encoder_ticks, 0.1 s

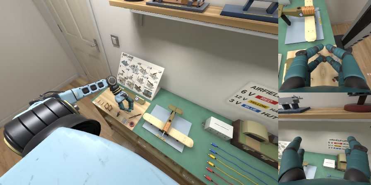R joints 17 55 32 144 -114 85 -62, 444 -305 588, 94 18 -29, 17 -98 -5, 112, tips 19 -66 131, 19 66 131, -19 66 131, -19 -66 131. L joints -7 59 -11 99 102 -79 -6, 346 269 139, -12 -70 -71, -99 17 0, 4, tips 19 10 131, 19 -10 131, -19 -11 131, -19 11 131. Torso joints 855. Base. Head 33 52. Camera 116 41 728, 52 34 -79, 54 -84 0
2246,2674,2415,3683,746,3015,1343,112,19,-66,131,19,66,131,-19,66,131,-19,-66,131,1966,2718,1920,3169,3204,1150,1977,4,19,10,131,19,-10,131,-19,-11,131,-19,11,131,855,0,0,2048,2423,2639

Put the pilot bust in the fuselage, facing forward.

2246,2673,2415,3682,746,3014,1343,112,19,-66,131,19,66,131,-19,66,131,-19,-66,131,1929,2693,1924,3269,3148,1282,2157,4,19,10,131,19,-10,132,-19,-3,128,-19,4,128,855,0,0,2048,2423,2639
